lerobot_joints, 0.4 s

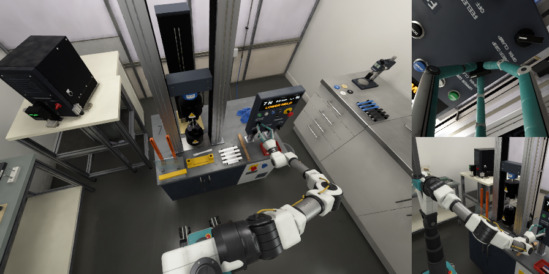R joints 20 75 -55 70 -106 -38 78, 647 -591 277, 100 -2 0, 2 93 -37, 17, tips 0 -14 200, 14 6 200, -14 9 200. Torso joints 433. Base. Head -15 57. Camera 47 -31 1245, 53 -14 -84, -26 -97 -1
{"j1.pos": 19.7, "j2.pos": 74.9, "j3.pos": -54.6, "j4.pos": 70.0, "j5.pos": -106.4, "j6.pos": -37.8, "j7.pos": 78.3, "grip.pos": 10, "thumb_x.pos": 0.0, "thumb_y.pos": -14.3, "thumb_z.pos": 199.6, "index_x.pos": 13.5, "index_y.pos": 5.5, "index_z.pos": 199.6, "middle_x.pos": -13.6, "middle_y.pos": 9.0, "middle_z.pos": 200.1, "t1.pos": 433.1, "forward.pos": 0.0, "left.pos": 0.0, "turn_left.pos": 0.0, "pan.pos": -15.0, "tilt.pos": 56.9}

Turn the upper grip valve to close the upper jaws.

{"j1.pos": 20.2, "j2.pos": 75.0, "j3.pos": -55.4, "j4.pos": 70.2, "j5.pos": -106.1, "j6.pos": -37.9, "j7.pos": 92.0, "grip.pos": 15, "thumb_x.pos": 0.0, "thumb_y.pos": -19.5, "thumb_z.pos": 199.6, "index_x.pos": 18.3, "index_y.pos": 16.8, "index_z.pos": 200.2, "middle_x.pos": -16.5, "middle_y.pos": 6.9, "middle_z.pos": 199.0, "t1.pos": 433.1, "forward.pos": 0.0, "left.pos": 0.1, "turn_left.pos": 0.0, "pan.pos": -15.1, "tilt.pos": 56.8}
